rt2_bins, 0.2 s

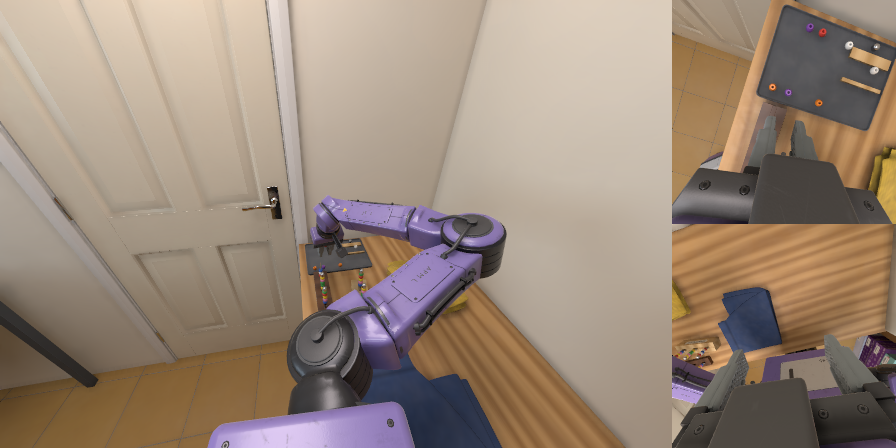R 355 45 497, 0 0 -100, 0 -100 0, 94. L 82 683 139, -8 35 -93, 98 22 0, 21. Base. Head 84 33. Camera 59 87 636, 9 83 -54, 99 -10 0

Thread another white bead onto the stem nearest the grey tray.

0 128 128 128 128 128 128 0 150 160 129 122 128 124 197 128 128 128 128 128
